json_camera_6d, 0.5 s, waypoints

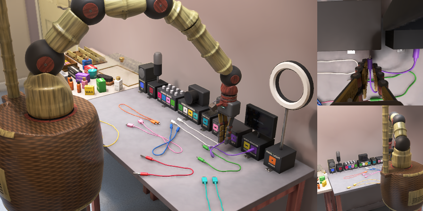R 274 137 1685, -1 90 43, 58 35 -73, 11. Base. Camera 1697, 0 -90 -43
{"arm": {"position": [0.274, 0.137, 1.685], "rotation": [0.812, -0.242, 0.531, 0.584, 0.351, -0.732], "gripper": 0.011}, "base": [0.000, 0.000, 0.000]}

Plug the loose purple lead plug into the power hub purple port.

{"arm": {"position": [0.285, 0.134, 1.691], "rotation": [0.812, -0.247, 0.529, 0.584, 0.347, -0.734], "gripper": 0.000}, "base": [0.000, 0.000, 0.000]}
